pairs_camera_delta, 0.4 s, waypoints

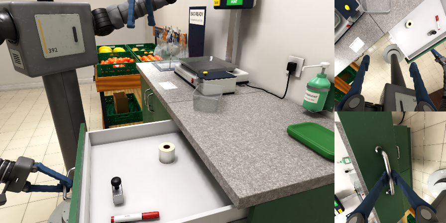R -324 240 705, 82 38 43, -51 83 23, 3. L -102 -350 872, 1 91 42, -51 37 -78, 124. Camera 544, -1 -91 -42

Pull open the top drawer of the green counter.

R: position x=-5 y=+1 z=+0 rotation rx=+0.0 ry=-0.3 rz=+0.7 grip=-2 | L: position x=+0 y=+4 z=+0 rotation rx=+0.0 ry=-0.2 rz=-0.1
